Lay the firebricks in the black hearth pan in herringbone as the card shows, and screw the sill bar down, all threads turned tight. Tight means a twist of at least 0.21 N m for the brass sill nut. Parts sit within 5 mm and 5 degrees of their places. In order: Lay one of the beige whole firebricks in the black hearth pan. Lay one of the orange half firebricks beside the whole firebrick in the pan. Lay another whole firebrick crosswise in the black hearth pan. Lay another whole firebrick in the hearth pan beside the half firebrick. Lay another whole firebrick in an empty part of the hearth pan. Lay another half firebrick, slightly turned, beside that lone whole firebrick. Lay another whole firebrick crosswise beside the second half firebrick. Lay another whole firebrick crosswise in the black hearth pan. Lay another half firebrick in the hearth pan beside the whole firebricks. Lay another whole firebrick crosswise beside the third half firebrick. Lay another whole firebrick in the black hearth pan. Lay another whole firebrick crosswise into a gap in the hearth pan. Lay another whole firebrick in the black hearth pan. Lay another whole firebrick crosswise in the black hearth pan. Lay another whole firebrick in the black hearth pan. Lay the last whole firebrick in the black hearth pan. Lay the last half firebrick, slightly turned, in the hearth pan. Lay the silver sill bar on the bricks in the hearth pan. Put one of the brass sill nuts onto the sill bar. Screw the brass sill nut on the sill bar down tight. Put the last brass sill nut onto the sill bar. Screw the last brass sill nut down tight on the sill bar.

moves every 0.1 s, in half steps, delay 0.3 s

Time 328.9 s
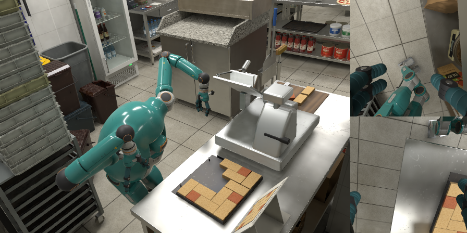C534 R433732490500600501546500589126t500425646i512574647m488574647e371709470 L515775667492600495549500413059t500539645i512463647m488463646e464696715

B510538504
B510539504
B510539504
B510539504
B510539504
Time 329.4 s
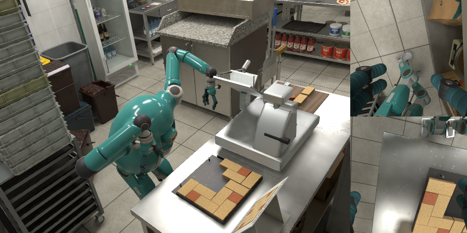C534 R449732506500600501545500589126t500425646i512574647m488574647e387709486 L528775685492600495551500414059t500539645i512463647m488463646e476696732

B510539504
B510538504
B510538504
B510537504
B509536504
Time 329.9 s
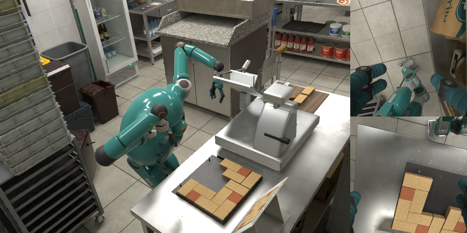C534 R466732523500600500544500590126t500425646i512574647m488574647e404709502 L542775703492599494552500415059t500539645i512463647m488463646e489696750

B509535504
B509534504
B508532504
B507530503
B507528503
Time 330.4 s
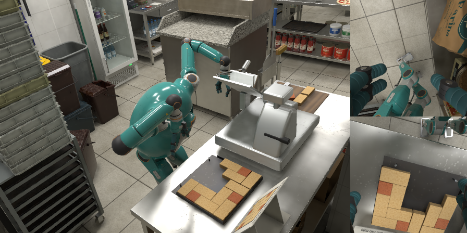C534 R481732539500600500542500591126t500425646i512574647m488574647e419709517 L554775721492599494554500416059t500539645i512463647m488463646e500696766

B507527503
B507524503
B506522502
B505520502
B504517502
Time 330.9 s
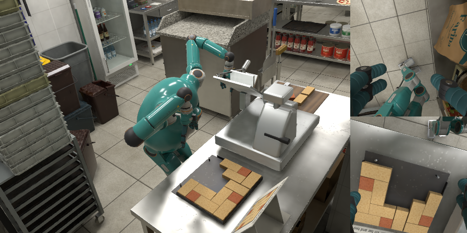C534 R492732552500600500541500591126t500425646i512574647m488574647e431709529 L563775734492599494555500416059t500539645i512463647m488463646e509696779

B504514501
B503512501
B502509501
B502506501
hold
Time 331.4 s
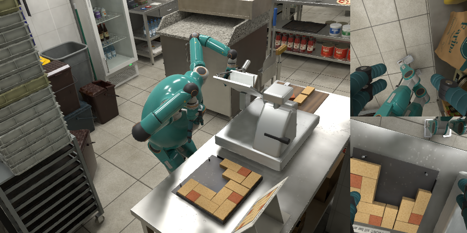C534 R498732559500600500541500591126t500425646i512574647m488574647e437709536 L569775742492599494555500416059t500539645i512463647m488463646e514696787

hold
hold
hold
hold
hold
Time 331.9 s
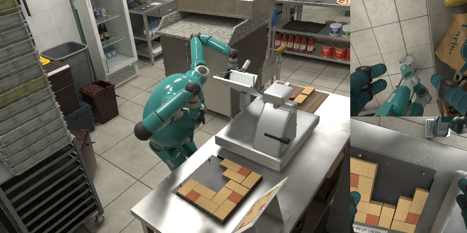C534 R499732560500600500540500591126t500425646i512574647m488574647e438709537 L569775743492600494555500417059t500539645i512463647m488463646e515696788

hold
hold
L520500493
L545498485500498500500
L574498470500496500500
L595498458500492500500
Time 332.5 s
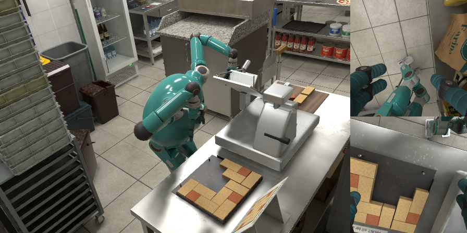C534 R499732561500600500540500591126t500425646i512574647m488574647e438709537 L570775743492600494555500417059t500539645i512463647m488463646e517696788

L605500446500490500500
L606500438500490500500
L604500432500490500500
L601498428500490498500
L599498426500490498500e608556442
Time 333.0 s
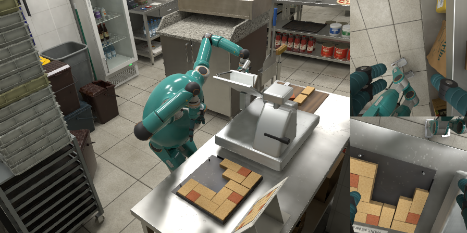C534 R499732561500600500540500591126t500425646i512574647m488574647e438709537 L593775732492599494560500420059t500539645i512463647m488463646e547705785

L597500422500490498500e600550430
L591500415500490498500e593546419
L587502413500490500500e584536409
L583500415500490498500
L575502418500492498500
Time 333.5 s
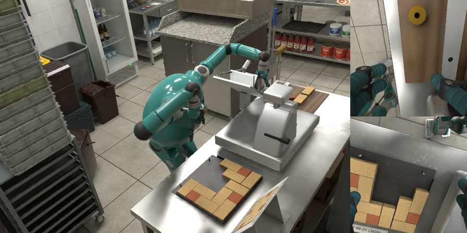C534 R499732561500600500540500591126t500425646i512574647m488574647e438709537 L621775712492599493568500426059t500539645i512463647m488463646e577720768

L556502435500494498500
L537500456500496498500
L519500479
L504502494500498498500
L500500500
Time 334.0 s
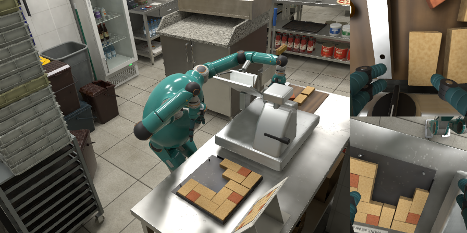C534 R500732560500600500540500591126t500425646i512574647m488574647e438708537 L641775691492599493573500432059t500539645i512463647m488463646e591726745

hold
L500502500
L498518496
L498534494
L496550492
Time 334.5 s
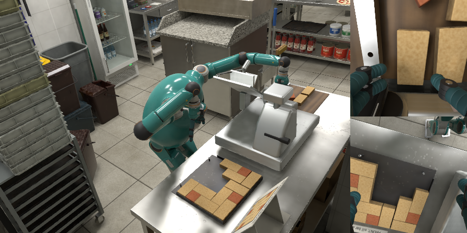C534 R499732561500600500540500591126t500425646i512574647m488574647e438708537 L642775689493600493574500433059t500539645i512463647m488463646e591726744

L496556492500498500500
L498552494
L500540498
L500524500
L500510500t500496500i500503500m500503500
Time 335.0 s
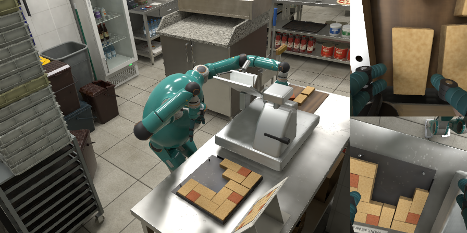C534 R499732561500600500540500591126t500425646i512574647m488574647e438708537 L641786687493600493575500433059t500539645i512463647m488463646e592731744

L502504498t500494499i500505499m500504500
Lt500497500i500503500m500503500
L502502498t500501500i500505500m500505500
Li500500501
L500500500t500494500i500504500
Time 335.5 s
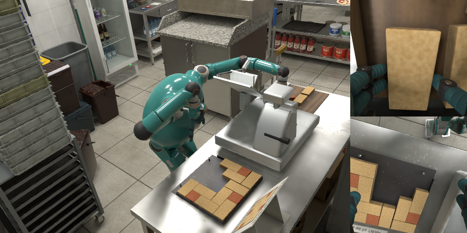C534 R499732561500600500540500591126t500425646i512574647m488574647e438708537 L642791687493599492575500433054t500536645i512465646m488465646e592733743

Lt500483496i500512497m500511498
Lt500473493i500520495m500518496
L500496500t500473492i500521495m500521495
L500478500t500472491i500522494m500522494
L498454504
L489438521
L475434543m500522495
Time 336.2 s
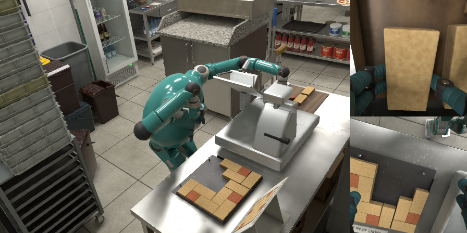C534 R500732561500600500540500591126t500425646i512574647m488574647e438708537 L642791687493599493575500433049t500533645i512467647m488467646e592732743

L458442572
L438450592
L414460601i500519496m500512497
L396466600t500461490i500521495m500512496
L401468586t500469491i500523494m500520493
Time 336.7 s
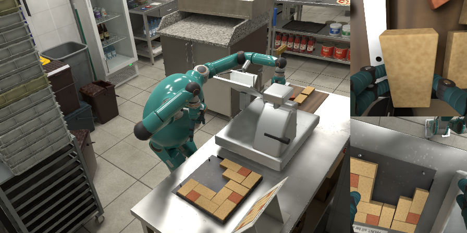C534 R500732560499600501540500591126t500425646i512574647m488574647e438708537 L637775698495600492576498435052t500541645i512469646m488475645e584723758

L399476574
L392482568
L386486561e379442553
L383490553e377452541
L389494543e380462531
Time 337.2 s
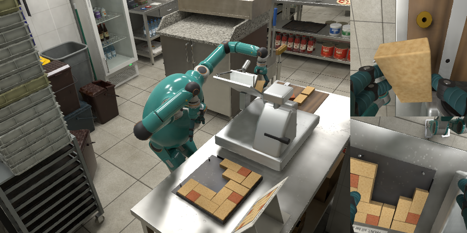C534 R500732561500600501540500591126t500425646i512574647m488574647e438708537 L609767722494600492575499434051t500536645i512466647m488471646e557709781

L414496533
L441498520
L469500510
hold
L500498500
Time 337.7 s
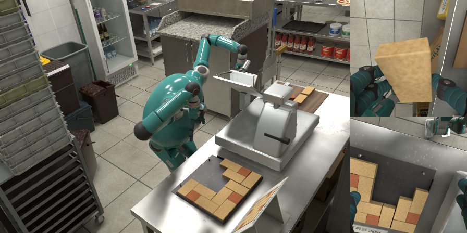C534 R499732561500600500540500591126t500425646i512574647m488574647e438709537 L582766734494600493575500434051t500536645i512466647m488471646e529700788

hold
hold
B499498500
B498495500
B496492500
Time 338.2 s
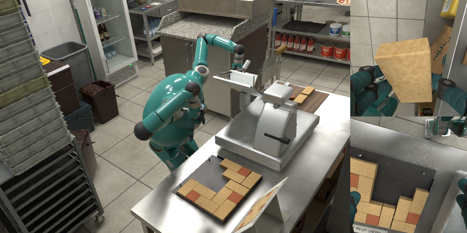C534 R499732561500600500540500591126t500425646i512574647m488574647e438709537 L579766735493599492575500433051t500536645i512466647m488471646e528699788

B494489500
B493485500
B492482500
B490480500
B488477500
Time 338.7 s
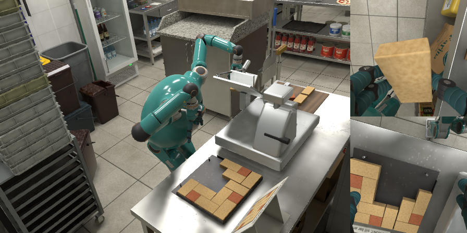C534 R495732557500600500540500591126t500425646i512574647m488574647e434709533 L575766731493599492575500433051t500536645i512466647m488471646e523699785

B487474500
B486472500
B486470500
Lt500472492i500525493m500523493 B485468500
B483466500
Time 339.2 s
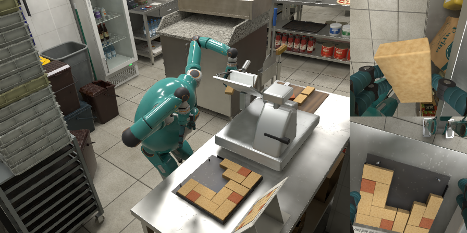C534 R484732548500600500540500591126t500425646i512574647m488574647e423709524 L564766722493599492575500433051t500536645i512466647m488471646e512699775

B482464500
B482463500
B482463499
B482462499
B482462500
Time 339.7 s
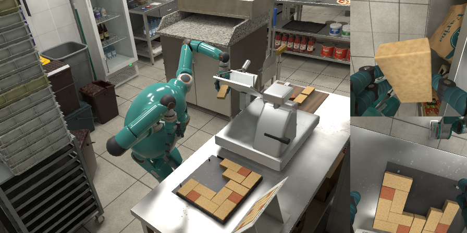C534 R468732534500600500540500591126t500425646i512574647m488574647e407709510 L547766708493599492575500433051t500536645i512467647m488471646e496699761

B481462500
B481462500
B482462500
B482463500
B483464500
